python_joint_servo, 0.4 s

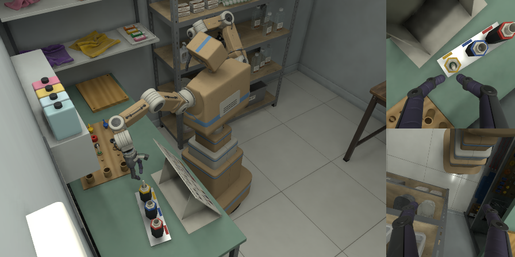R joints 144 18 -97 108 -84 48 90, 314 -146 238, 0 0 -100, 0 100 0, 126, tips 0 -74 146, 0 74 147. L joints 24 137 -89 64 -72 59 -31, -111 699 188, -16 -10 -98, -56 83 1, 21, tips 0 19 146, 0 -19 146. Torso joints 347. Base. Camera -976 1237 1400, 50 -53 -68, -73 -68 -1
right.servo_j([2.521, 0.318, -1.693, 1.886, -1.459, 0.832, 1.565])
right.gripper.move(0.126)
right.move_thumb(0.000, -0.074, 0.146)
right.move_index(0.000, 0.074, 0.147)
left.servo_j([0.426, 2.387, -1.555, 1.124, -1.249, 1.026, -0.547])
left.gripper.move(0.021)
left.move_thumb(0.000, 0.019, 0.146)
left.move_index(0.000, -0.019, 0.146)
torso.move(0.347)
base.move(0.000, 0.000, 0.000)

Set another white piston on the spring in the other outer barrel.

right.servo_j([2.521, 0.316, -1.692, 1.886, -1.459, 0.833, 1.567])
left.servo_j([0.436, 2.498, -1.215, 1.428, -1.130, 0.808, -0.609])
left.gripper.move(0.025)
left.move_thumb(0.000, 0.021, 0.146)
left.move_index(0.000, -0.020, 0.147)
